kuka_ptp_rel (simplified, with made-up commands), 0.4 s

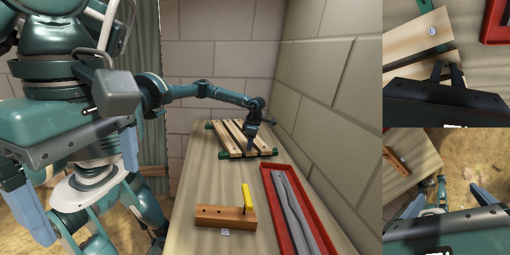R joints 126 61 -84 117 -56 113 -116, 320 -252 1160, 0 0 -100, 0 -100 0, 110. L joints 73 75 -79 93 -95 86 -163, 437 452 880, 0 1 -100, -2 -100 -1, 22. Torso joints 364. Base. Camera 496 -359 1322, -38 83 -41, 91 42 0

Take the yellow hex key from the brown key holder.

L: PTP_REL {A1 1.07, A2 0.22, A3 0.77, A4 0.63, A5 0.40, A6 1.82, A7 0.79}
L: GRIP(61.6)
